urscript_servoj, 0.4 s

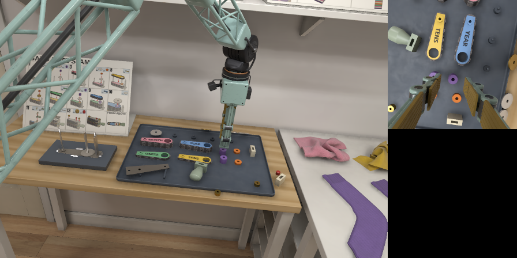R joints 33 47 79 1 55 56, 793 -499 81, 0 1 -100, 100 0 0, 54. Torso joints 23. Base. Camera -104 -395 644, 86 1 -52, 6 -100 8
servoj([0.5817, 0.8251, 1.3730, 0.0097, 0.9542, 0.9847])
rq_move(177)
set_torso([0.023])
set_base([0.000, 0.000, 0.0000])

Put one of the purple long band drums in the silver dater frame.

servoj([0.5790, 0.8250, 1.3788, -0.0024, 0.9359, 0.9946])
